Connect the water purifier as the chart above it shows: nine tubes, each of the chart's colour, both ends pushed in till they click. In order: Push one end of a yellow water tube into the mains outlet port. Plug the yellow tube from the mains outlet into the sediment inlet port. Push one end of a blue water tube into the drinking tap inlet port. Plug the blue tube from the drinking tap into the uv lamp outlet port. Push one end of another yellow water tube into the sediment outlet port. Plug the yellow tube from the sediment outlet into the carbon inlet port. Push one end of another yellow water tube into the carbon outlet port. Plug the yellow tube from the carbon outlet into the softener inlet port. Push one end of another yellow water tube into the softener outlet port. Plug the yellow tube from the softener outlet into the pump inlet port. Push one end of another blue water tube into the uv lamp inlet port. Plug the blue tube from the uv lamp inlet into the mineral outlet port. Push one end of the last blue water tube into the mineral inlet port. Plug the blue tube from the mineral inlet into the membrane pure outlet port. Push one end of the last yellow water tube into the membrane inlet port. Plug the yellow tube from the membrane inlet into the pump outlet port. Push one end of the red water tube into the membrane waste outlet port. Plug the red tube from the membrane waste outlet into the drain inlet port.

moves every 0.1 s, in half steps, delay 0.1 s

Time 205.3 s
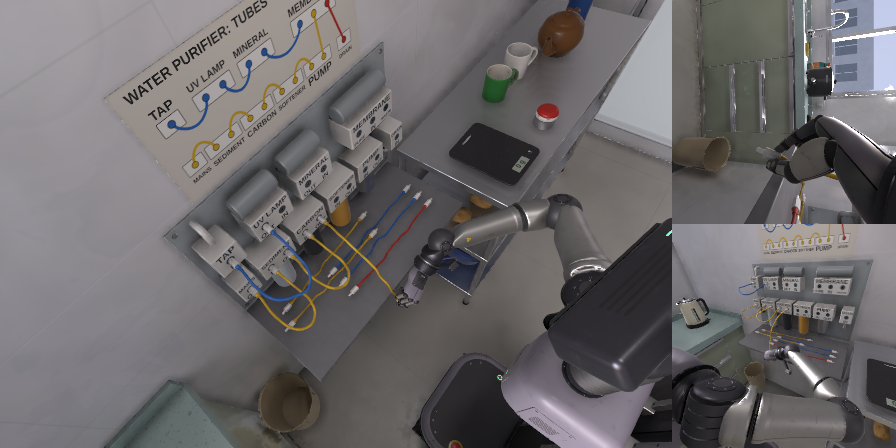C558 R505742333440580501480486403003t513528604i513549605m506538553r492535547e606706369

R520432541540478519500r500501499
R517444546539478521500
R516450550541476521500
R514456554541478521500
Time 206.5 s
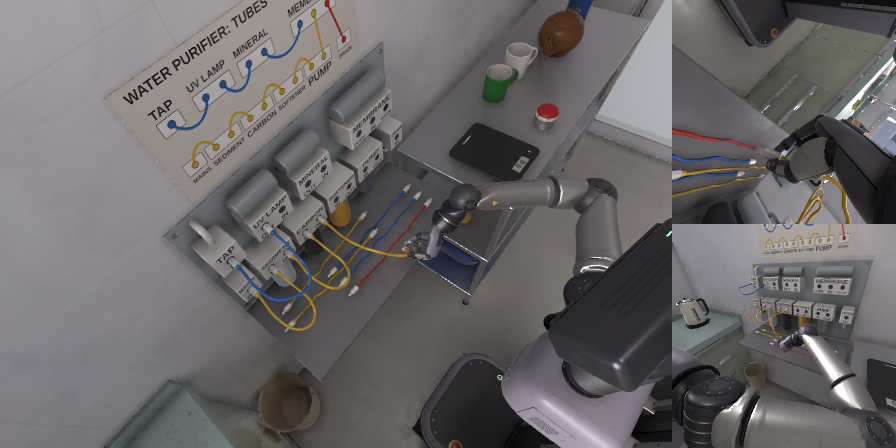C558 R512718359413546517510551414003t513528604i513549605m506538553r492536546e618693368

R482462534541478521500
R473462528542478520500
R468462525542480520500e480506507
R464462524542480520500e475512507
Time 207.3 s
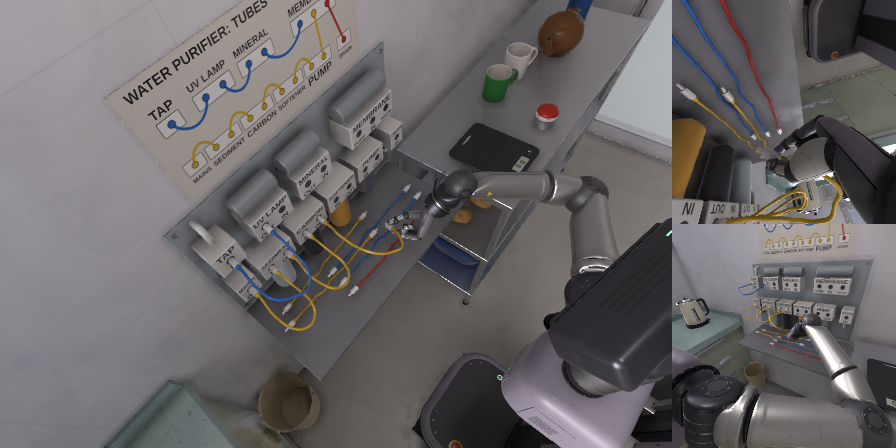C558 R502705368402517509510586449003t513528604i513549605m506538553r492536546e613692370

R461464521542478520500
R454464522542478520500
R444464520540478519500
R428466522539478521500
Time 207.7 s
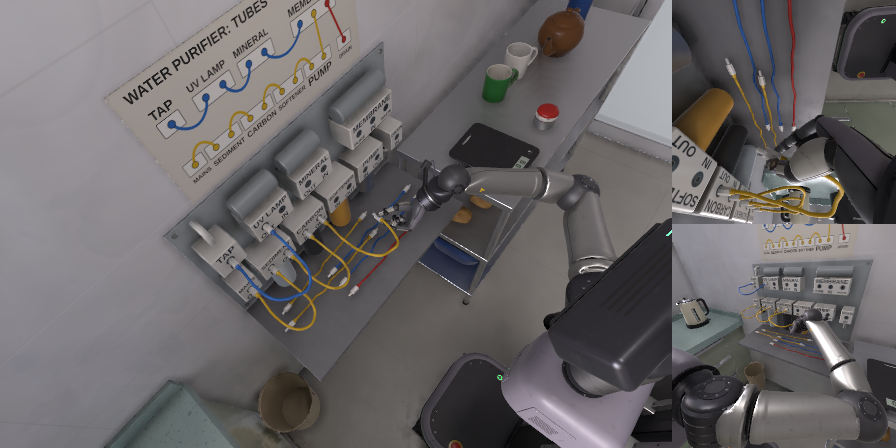C558 R494699372400505498505596471003t513528604i513549605m506538553r492536546e607693371

R416470524539480521500
R416478525532484518500
R426486526521490511500
R451492519
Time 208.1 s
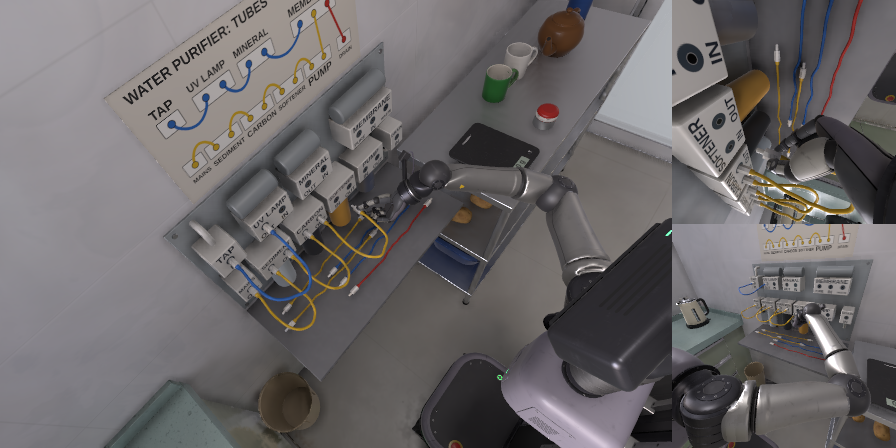C558 R481695375401496488497599490003t512528604i513549605m506538553r492536546e596694372

hold
R493496501502500501500
R499498497
hold
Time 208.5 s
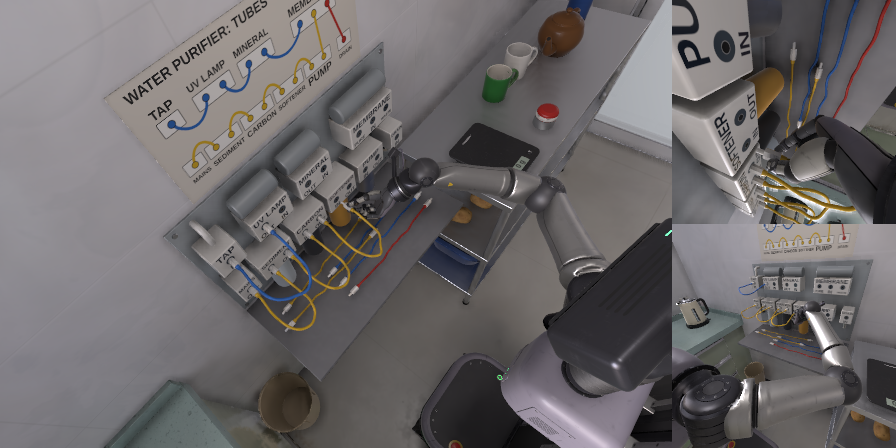C558 R478694377401495487496600491003t512528604i513549606m506538553r492536546e592694372

hold
hold
Rt503515495
hold
hold
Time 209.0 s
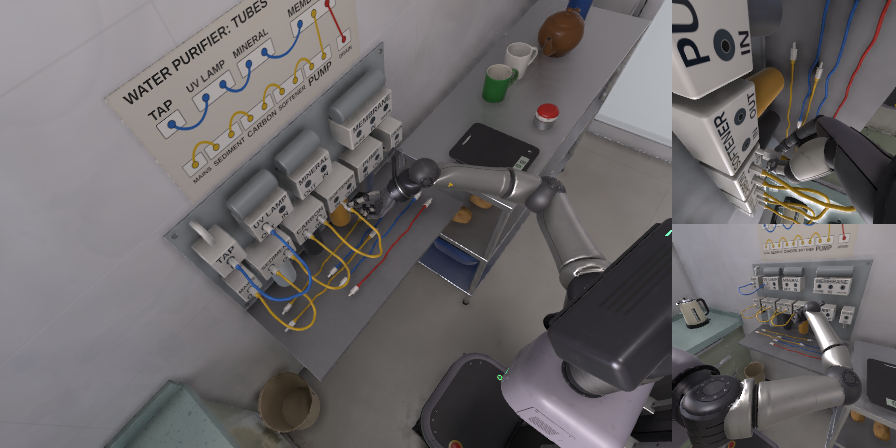C558 R478695377401495487496600492003t512528604i513549606m506538553r492536546e592694372

hold
hold
hold
hold
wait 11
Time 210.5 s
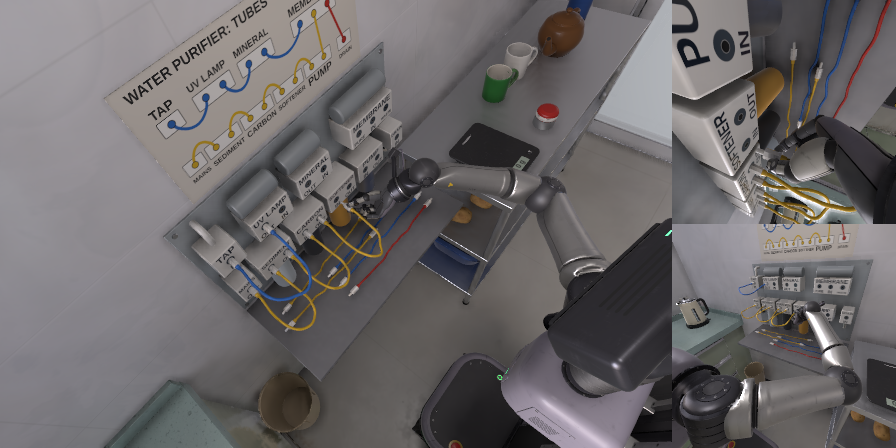C558 R478695377401495487496600491003t512528604i513549606m506538553r492536546e592694372

R490500502
R483502510e479510498
R477502514
R479502515
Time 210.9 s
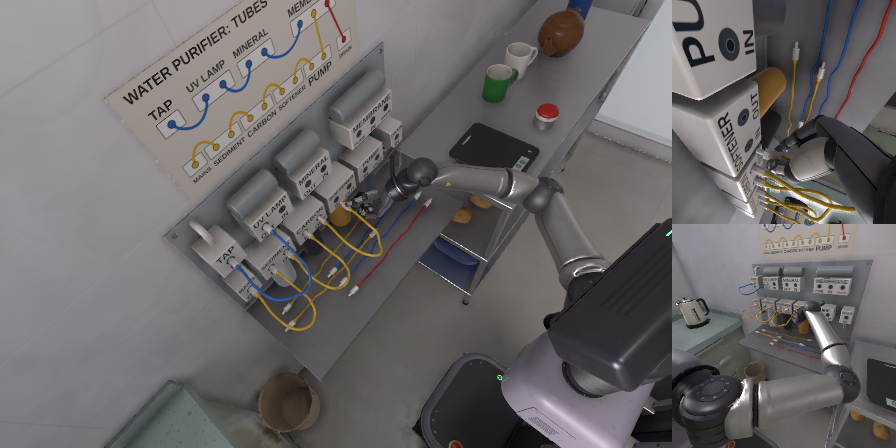C558 R476695378401495487496600491003t512528604i513549606m506538553r492536546e590694372

R485498511502502501500
R491496507503502503500t504514495
R496494505
R497494503503502503500
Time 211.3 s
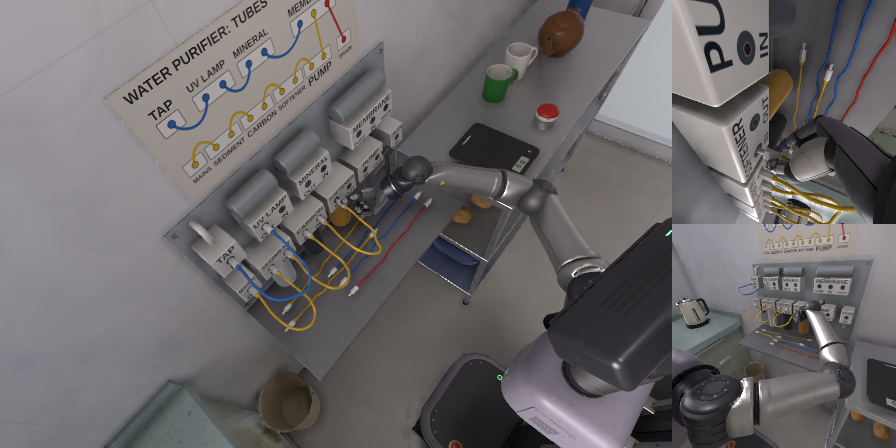C558 R474695380401494488495600493003t513528604i513550606m506538553r492536546e588695372

hold
hold
hold
R494496504t503517494i504482492r500500501
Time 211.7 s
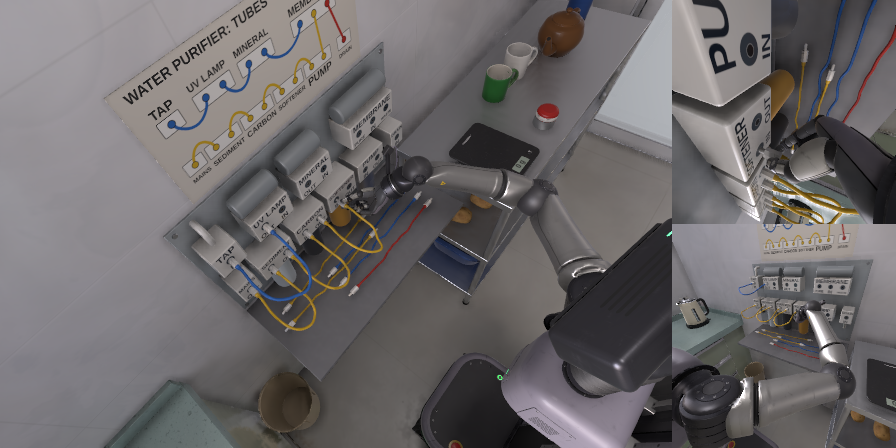C558 R474695380401494488495600493003t513529604i513550606m506538553r492536546e588695372

R490496509t504527487i506472485m500500501
R485494511t504533482i505466479
R484490513i500467479
R485490511m500500499
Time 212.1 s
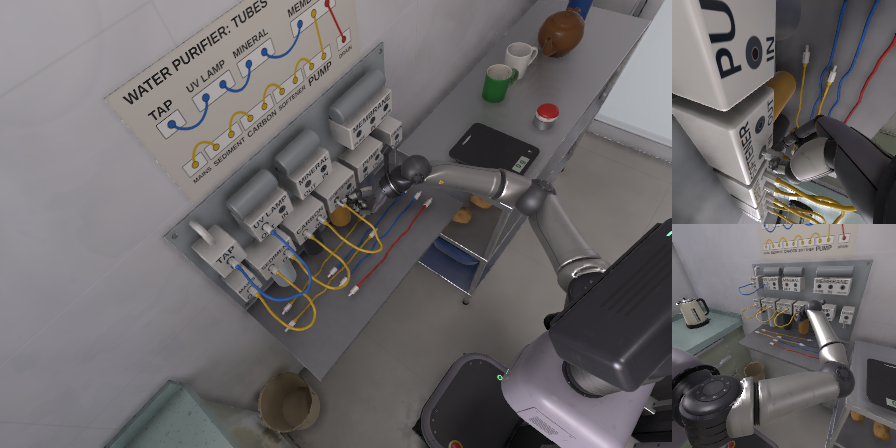C558 R473695382401494488495600493001t508530603i514549605m506538554r492536547e587695372

R486490512t508532483
R484488513
R484488513
R482488512
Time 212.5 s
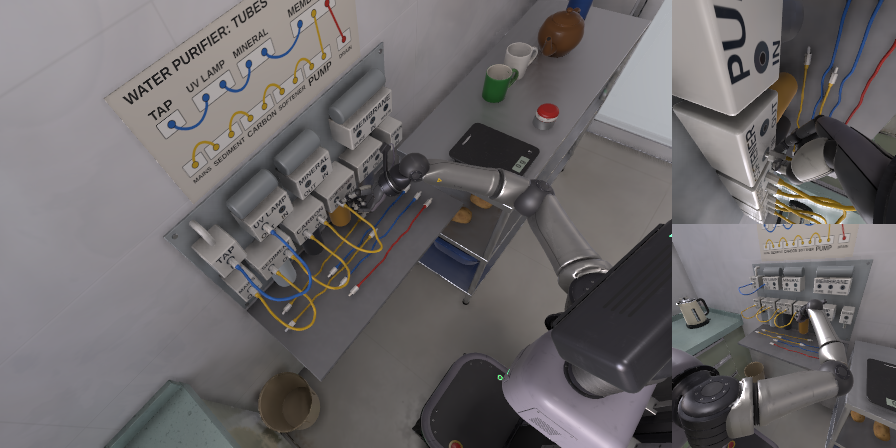C558 R473695383401495488496600493000t505532603i514550605m506538552r492536547e586694372

R483488510
R482488506
R484488502
R489490495
R496494488
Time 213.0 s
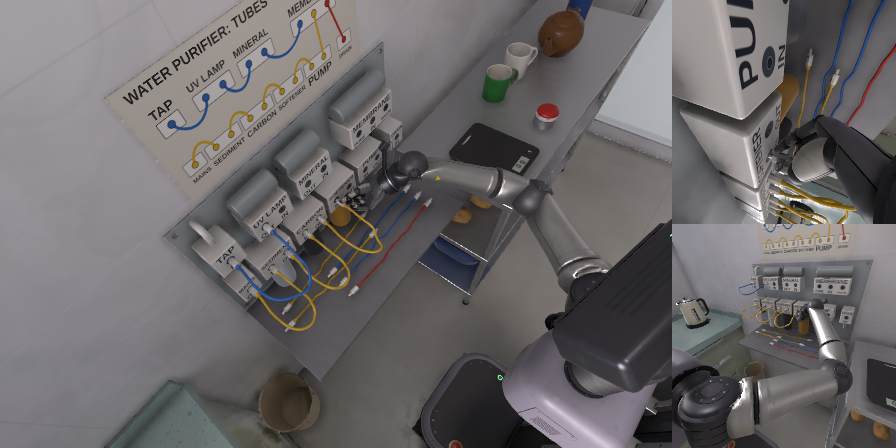C558 R472694384401495488496600493000t502533602i514550605m506538552r492536547e585694372

R498496484
R500496485
hold
hold
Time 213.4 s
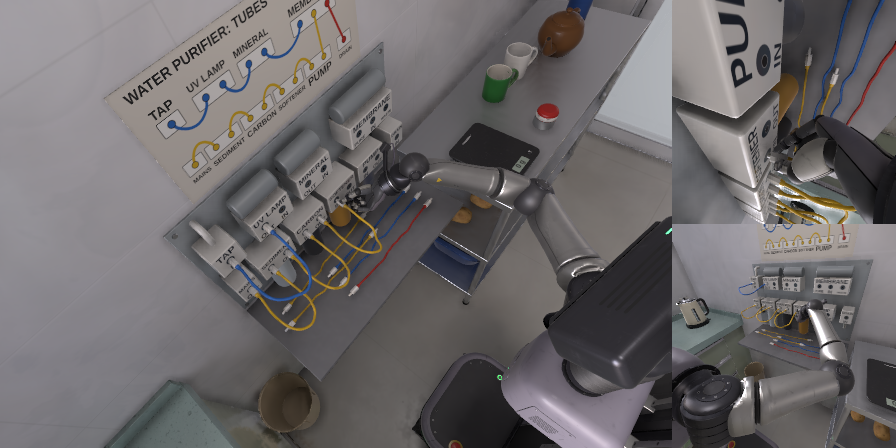C558 R473695383401494489495600493000t504532603i515549605m506538552r492536547e587694372

R496494488
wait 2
R499496493t508524489i503475487
R499498497t503509498i501491497
Rt500499500i500501500
Rt501498500i500502500
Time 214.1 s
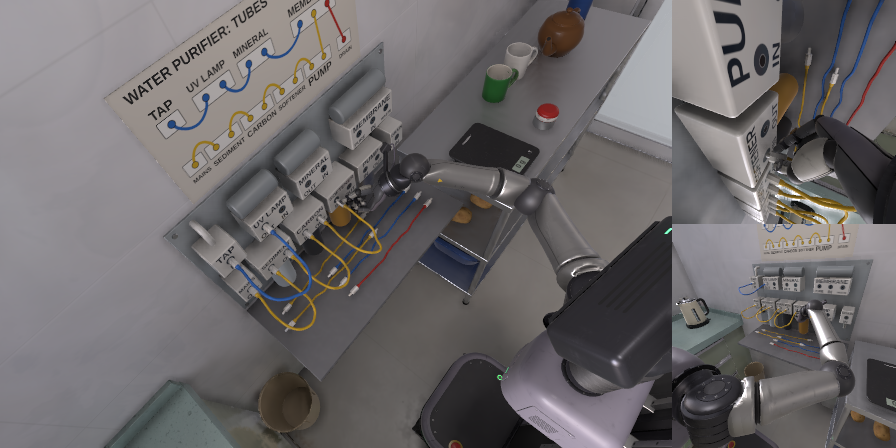C558 R473695383401494489495600493000t503531603i515549605m506538552r492536547e587694372

Rt500497500i499503500
Rt501497500i500504500
Rt505491501i499508500m500499504r500499504
Rt506493501i498507500m500498506r500498505
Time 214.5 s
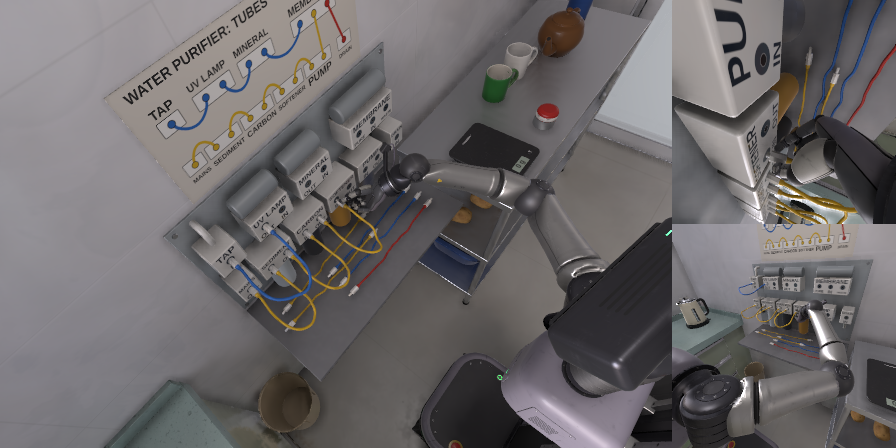C558 R473695383401494488494600493006t504527603i515553606m506538552r492536547e587695372

Rt506495501i498503500m500499507r500498506
Rt504499501m499500505r500499504
R501498498m499500504r500500503
Rt502500500m500500502
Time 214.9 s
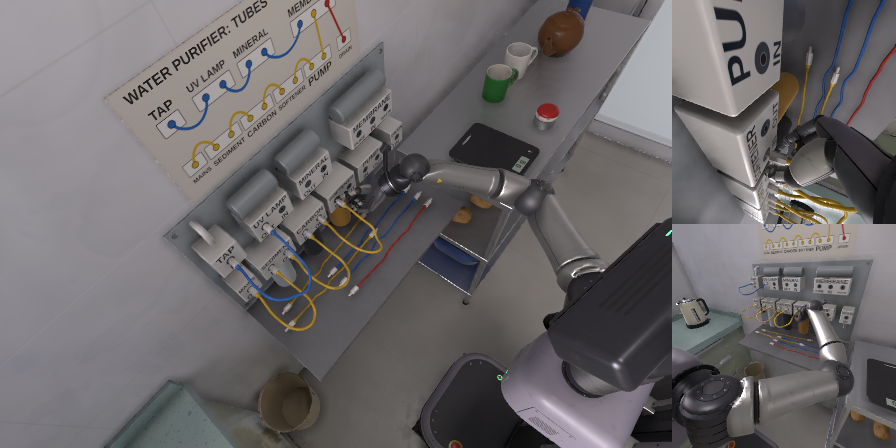C558 R473695383401494488494600493014t511521605i513558606m505536560r492534554e587695372

Rm500500502
R501498498
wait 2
R503498488494502493500
R506498481488504486500
R507498479488504486500
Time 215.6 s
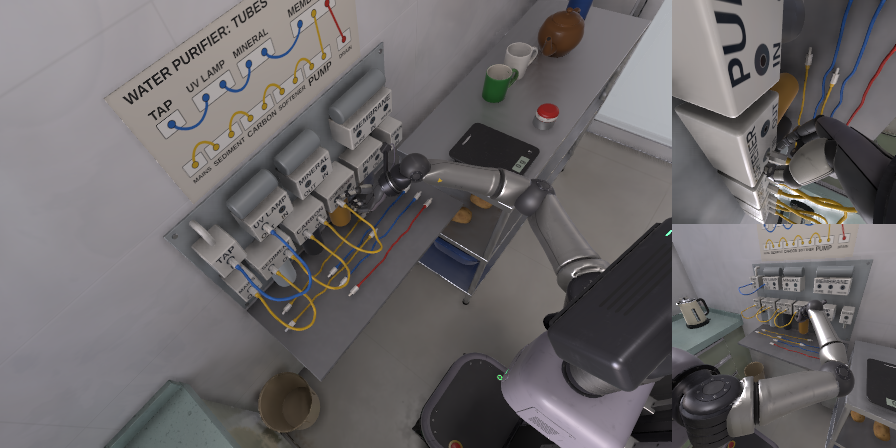C558 R473695382401495489496600492014t512521604i513558606m505536562r492534555e587694372

hold
hold
hold
hold
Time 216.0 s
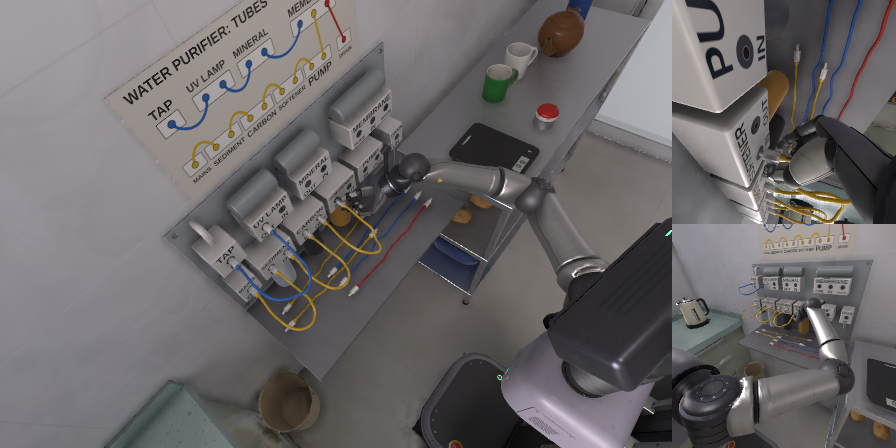C558 R474695381400500490501599488014t512521604i513558606m505536562r492534556e587693372

Rr500499501
hold
R498498495
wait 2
Rr500501500
hold
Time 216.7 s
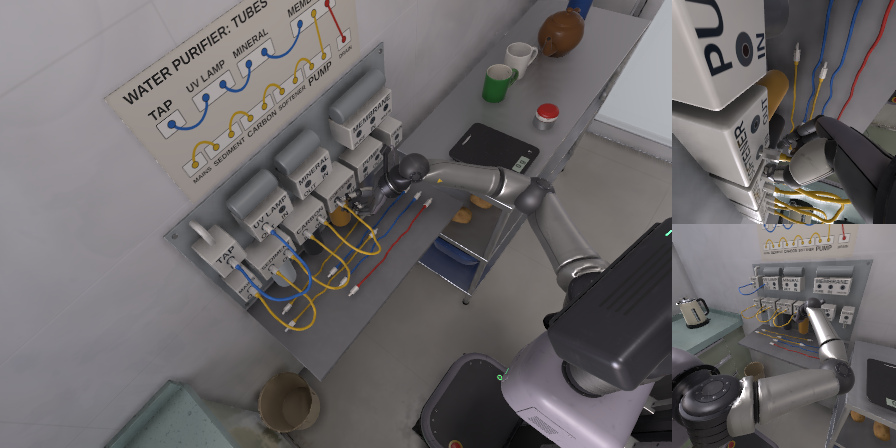C558 R474695380400499490501599488014t512521604i513558606m505536562r492534556e586693372

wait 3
Rt501503500i500496500
Rt500505500i500494500
Ri500494500
Rt500504500i500494500
Rt500504500i500494500
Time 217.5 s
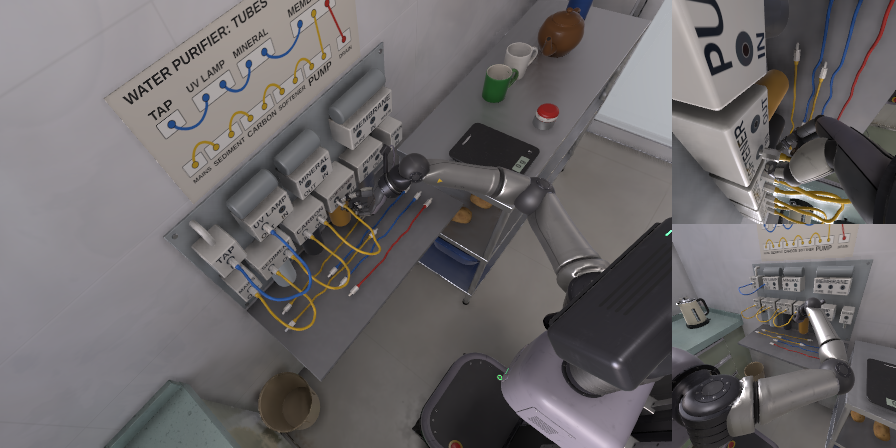C558 R474695380400499490501599488007t512525604i513553606m505536562r492534556e586693372

Rt500504500i500496500
Rt500501500i501495499
Rt501508498i502489497m500500499r500500499
Rt501513496i503483494m500500497r500500497
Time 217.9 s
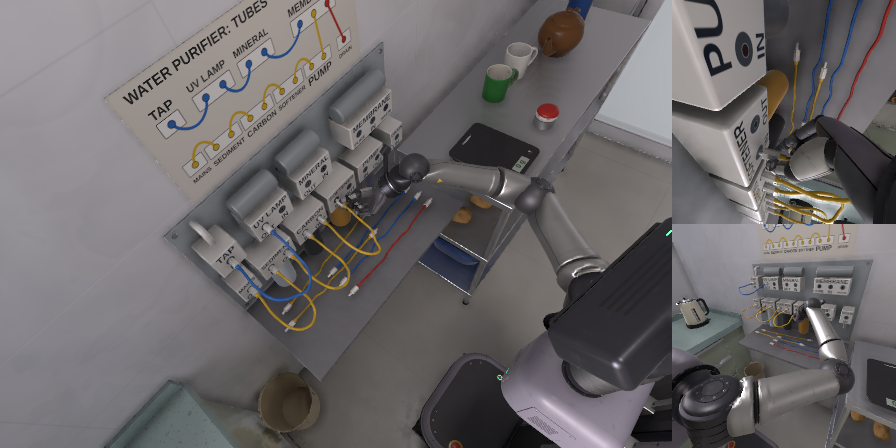C558 R474695380400500490501599488004t513527605i513550606m505536562r492534556e586693372

Rt502516495i503482493
R499496497m500500497r500500498
Rm500500497r500500498
Rr500500498
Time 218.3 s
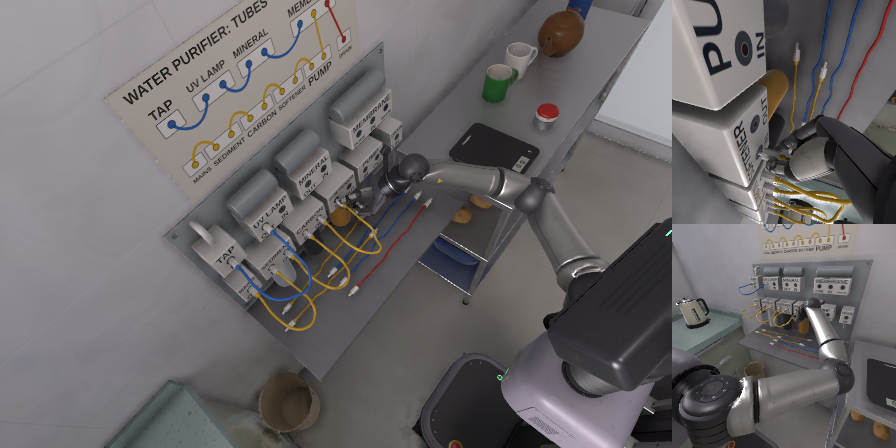C558 R474695380400500490501599488003t513528605i513549606m505537559r492534553e586693372

Rm500500497r500500498
hold
Rm500500497r500500498
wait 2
R498496499m500501498r500501498
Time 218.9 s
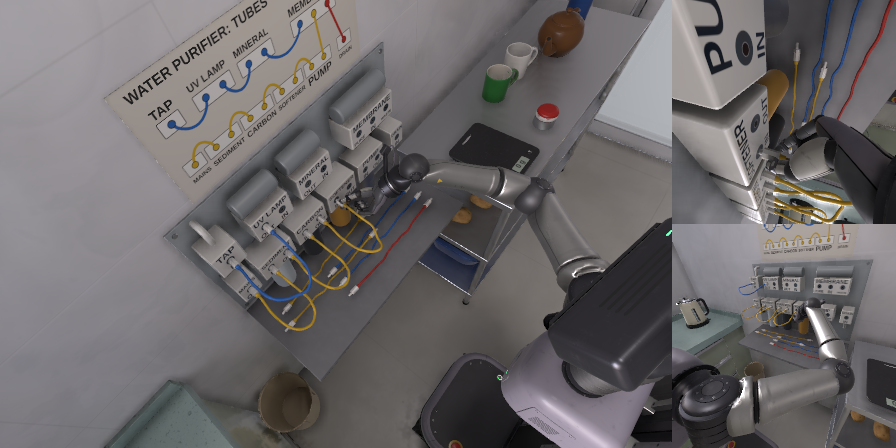C558 R474695380400500490501599488003t513527605i513549606m505537554r492534550e586693372

R497494501
hold
hold
Rr500501499
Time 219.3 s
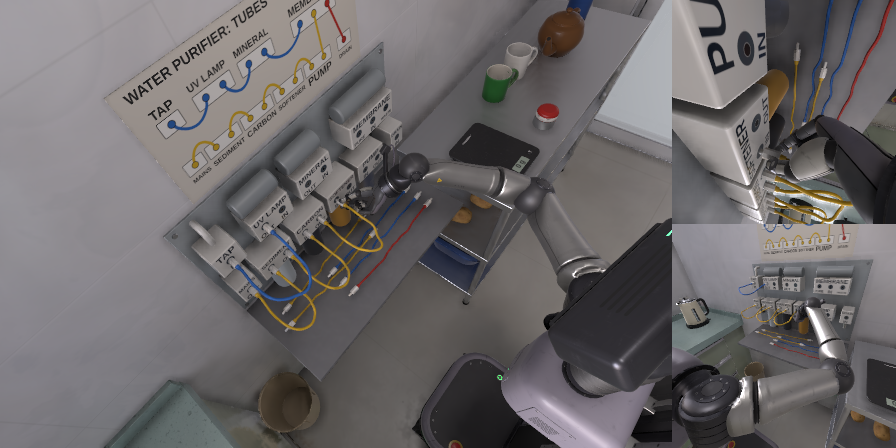C558 R474694380400500490501599488003t513528605i513549606m505538553r492535548e586693372

hold
hold
hold
R495498502t502519493i504479491
R491498505t503529486i506470483m500500501
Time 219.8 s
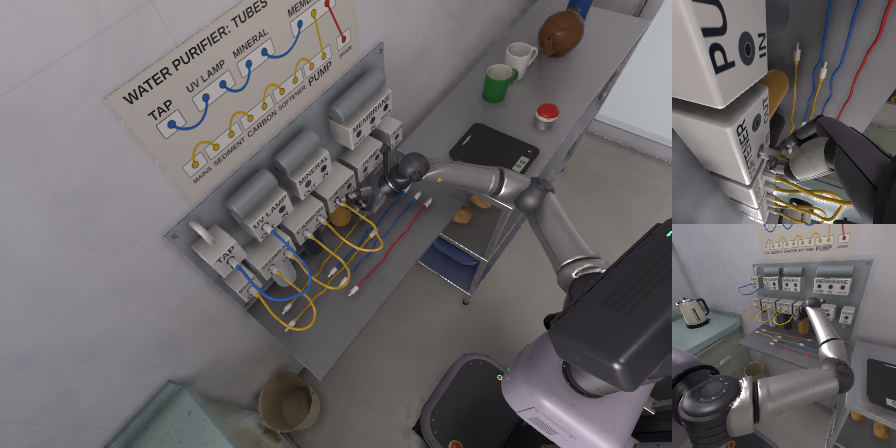C558 R474694380400500490501599488003t513528605i513549606m505538553r492536547e586693372

R490498509t505535481i508465478
R488496514
R487496516i508464477m500500499
R486496518
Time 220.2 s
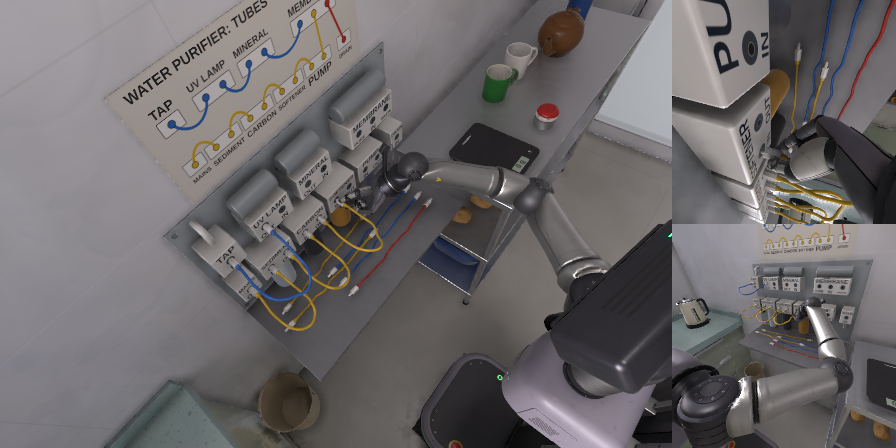C558 R473694381401500490501599488001t512530604i513549606m505538554r492536547e585693372

R486496518
R485496520
R489496517
R489496517
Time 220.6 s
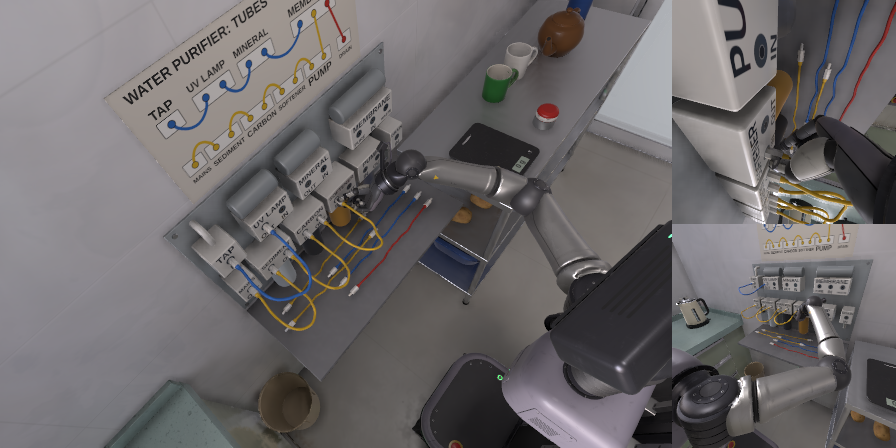C558 R472694382401500489501599488000t510531603i513550606m505538553r492536547e583692372

R489496515
R490496513
R496498505
R502500496
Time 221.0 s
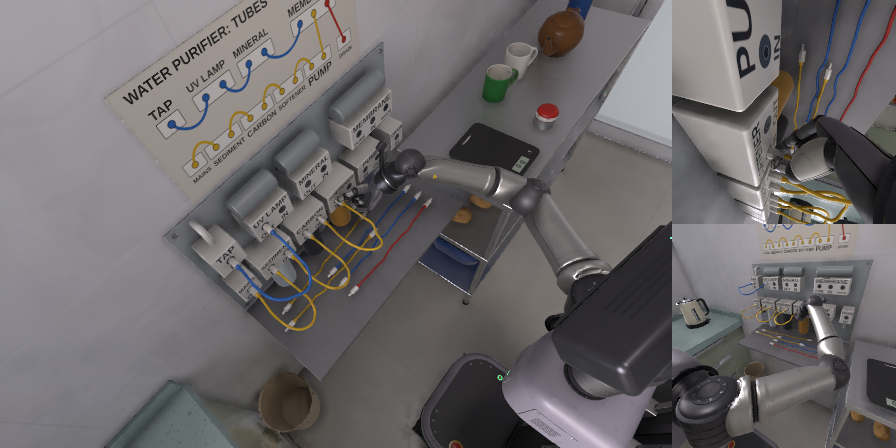C558 R472694382401500489501599487000t509532603i513551606m505538553r492536547e583692372

R503502493
R506500492
hold
Rt506529485i507464480
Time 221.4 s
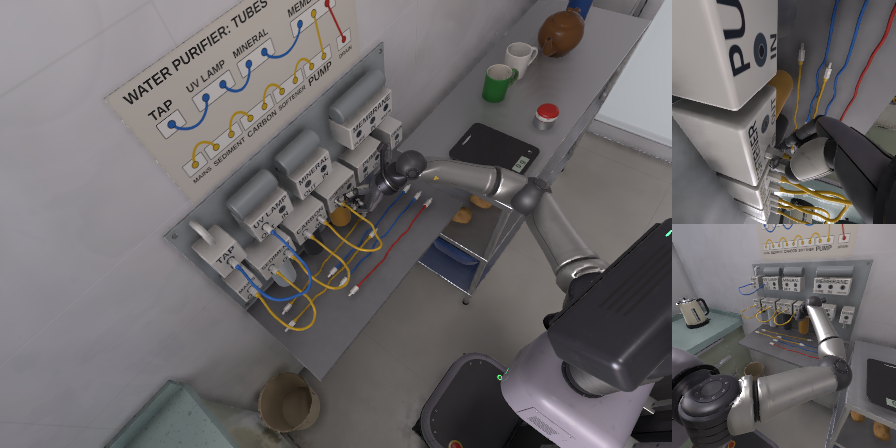C558 R472694382400499490501599488000t511531603i513550606m505538553r492536547e585692372

Rt506531483i508463478
Rt506532482i508462476
hold
Ri508462476
R502498496t506530485i507465480m500500501
R500498496t504515494i504480491m500500503r500499503
Rt502498500i500499498m500499507r500498506
Rt502492501i500507499m500499508r500499505
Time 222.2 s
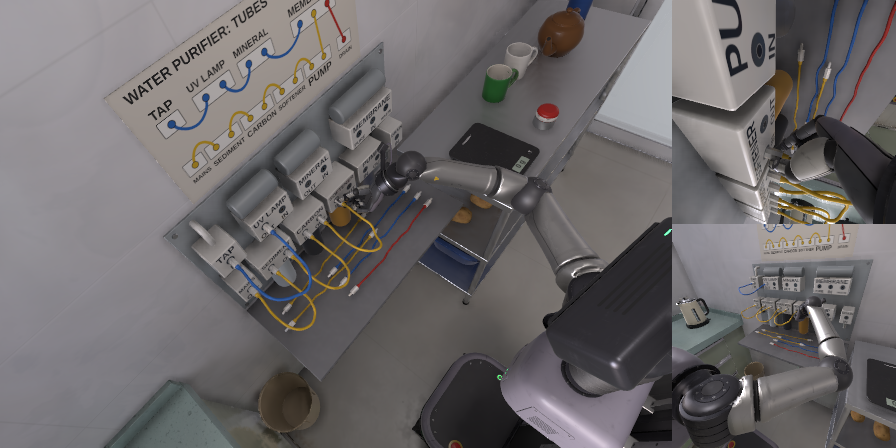C558 R472694382400500490501599488001t511530604i513550606m505537554r492535548e584692372

R519496497t502491501i500507499r500499506
R550496504i500506499m500499503r500499506
R587500504502500501500t501497500i500503500m500500502r500500506
R615502500504498502500i499500500r500500502
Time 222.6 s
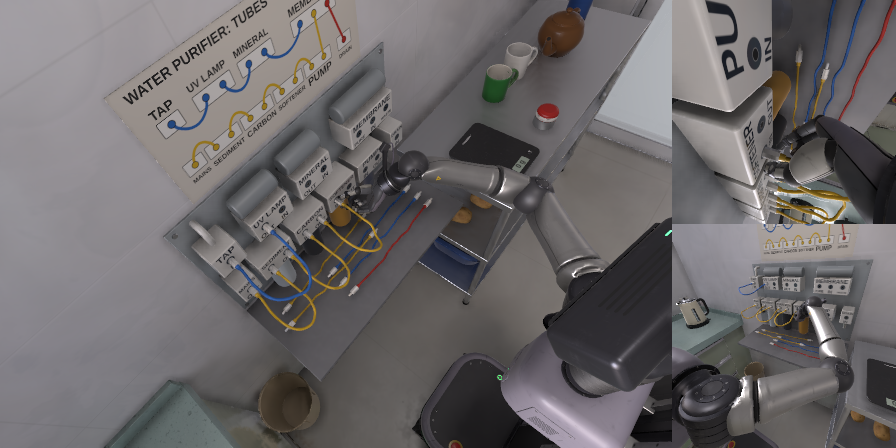C558 R476694382400499491501599488013t513521605i513557605m505536562r492533556e591692373

R628504484508494501500t500501500i500499501r500500499e633502488
R633510467517488501500i500499500r500500498e639488478
R630516448525482502500e642474466
R623522434533478503500
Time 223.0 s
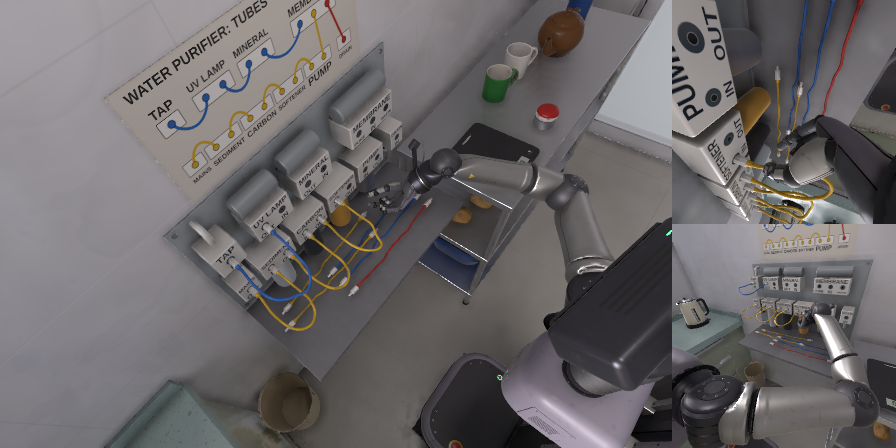C558 R497695380401499487500600494012t513522605i513557605m505536563r492534556e613691370

R609526426538474503500
R589528422540472504500
R564530425542470503500
R537530427542470503500
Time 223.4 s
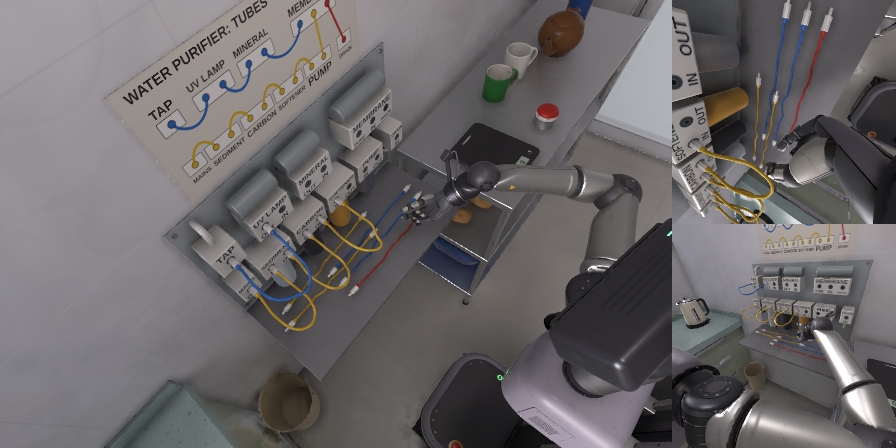C558 R514699368403501474497599514012t513522605i513557605m505536563r492534556e631685362

R508530430542470503500
R481530431542470504500
R461530434542472504500
R446530436543472505500
